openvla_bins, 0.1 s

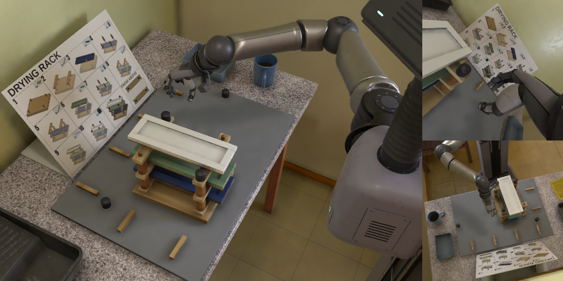R -81 -122 1233, -4 65 76, -92 -32 23, 37, tips 12 14 104, 20 64 105, 5 64 105, -9 33 55. Base. Camera 1055, 1 -66 -75

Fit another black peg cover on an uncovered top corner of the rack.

137 123 143 128 127 126 116 128 128 128 128 128 128 128 128 128 128 128 128 128 128 128
